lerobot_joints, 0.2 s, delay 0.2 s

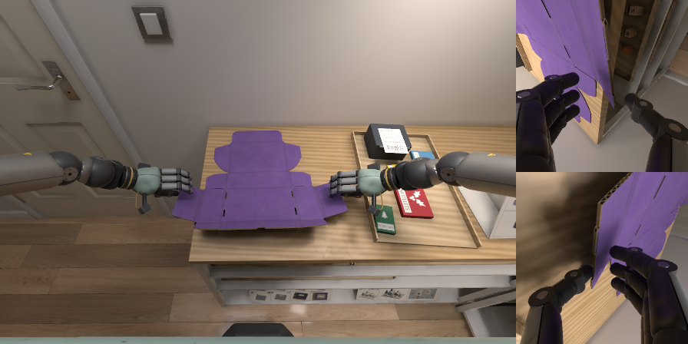R joints 83 61 -123 93 -15 21 42, 553 -246 852, 25 65 -72, 0 74 67, 20, tips 0 -20 145, 23 18 147, 0 18 147, -23 18 147. L joints 83 60 -124 92 -13 21 43, 557 239 854, 26 -66 -71, 0 73 -68, 56, tips 0 38 145, 23 -36 147, 0 -36 147, -23 -36 147. Torso joints 787. Base. Head 0 53. Camera 130 0 1506, 60 0 -80, 0 -100 0
{"right_j1.pos": 82.7, "right_j2.pos": 60.8, "right_j3.pos": -122.5, "right_j4.pos": 92.8, "right_j5.pos": -15.1, "right_j6.pos": 20.7, "right_j7.pos": 41.9, "right_grip.pos": 16, "right_thumb_x.pos": 0.0, "right_thumb_y.pos": -20.0, "right_thumb_z.pos": 144.9, "right_index_x.pos": 23.0, "right_index_y.pos": 18.5, "right_index_z.pos": 146.5, "right_middle_x.pos": 0.0, "right_middle_y.pos": 17.7, "right_middle_z.pos": 146.8, "right_ring_x.pos": -23.0, "right_ring_y.pos": 18.0, "right_ring_z.pos": 146.9, "left_j1.pos": 83.3, "left_j2.pos": 59.9, "left_j3.pos": -123.6, "left_j4.pos": 92.5, "left_j5.pos": -13.4, "left_j6.pos": 21.0, "left_j7.pos": 43.2, "left_grip.pos": 44, "left_thumb_x.pos": 0.0, "left_thumb_y.pos": 37.5, "left_thumb_z.pos": 145.0, "left_index_x.pos": 23.0, "left_index_y.pos": -35.8, "left_index_z.pos": 146.5, "left_middle_x.pos": 0.0, "left_middle_y.pos": -35.8, "left_middle_z.pos": 146.9, "left_ring_x.pos": -23.0, "left_ring_y.pos": -35.8, "left_ring_z.pos": 146.5, "t1.pos": 787.4, "forward.pos": 0.0, "left.pos": 0.0, "turn_left.pos": 0.0, "pan.pos": 0.0, "tilt.pos": 52.7}

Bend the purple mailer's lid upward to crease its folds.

{"right_j1.pos": 88.2, "right_j2.pos": 62.0, "right_j3.pos": -122.8, "right_j4.pos": 96.3, "right_j5.pos": -21.8, "right_j6.pos": 18.9, "right_j7.pos": 34.6, "right_grip.pos": 16, "right_thumb_x.pos": 0.0, "right_thumb_y.pos": -19.7, "right_thumb_z.pos": 144.7, "right_index_x.pos": 23.0, "right_index_y.pos": 18.3, "right_index_z.pos": 146.6, "right_middle_x.pos": 0.0, "right_middle_y.pos": 17.8, "right_middle_z.pos": 146.9, "right_ring_x.pos": -23.0, "right_ring_y.pos": 17.8, "right_ring_z.pos": 146.6, "left_j1.pos": 84.5, "left_j2.pos": 51.4, "left_j3.pos": -122.8, "left_j4.pos": 76.5, "left_j5.pos": -15.6, "left_j6.pos": 34.6, "left_j7.pos": 36.2, "left_grip.pos": 45, "left_thumb_x.pos": 0.0, "left_thumb_y.pos": 38.0, "left_thumb_z.pos": 145.1, "left_index_x.pos": 23.0, "left_index_y.pos": -36.3, "left_index_z.pos": 146.6, "left_middle_x.pos": 0.0, "left_middle_y.pos": -36.2, "left_middle_z.pos": 146.9, "left_ring_x.pos": -23.0, "left_ring_y.pos": -36.2, "left_ring_z.pos": 146.6, "t1.pos": 786.9, "forward.pos": -0.1, "left.pos": 0.0, "turn_left.pos": 0.0, "pan.pos": 0.2, "tilt.pos": 52.7}
